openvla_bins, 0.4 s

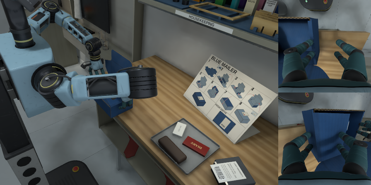R -105 39 1104, -40 37 84, -48 -86 15, 67, tips 19 -41 131, 19 42 131, -19 42 131, -19 -42 131. L -252 -83 1243, -1 81 58, -62 -46 63, 56, tips 19 36 131, 19 -36 131, -19 -36 131, -19 36 131. Base. Camera 1642, 4 -79 -61

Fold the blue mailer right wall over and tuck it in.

124 134 139 63 156 85 157 128 128 128 128 129 129 128 127 129 128 128 128 129 128 129 128 128 128 129 128 128 128 128 128 128 128 128 128 128 128 128 128 128 128
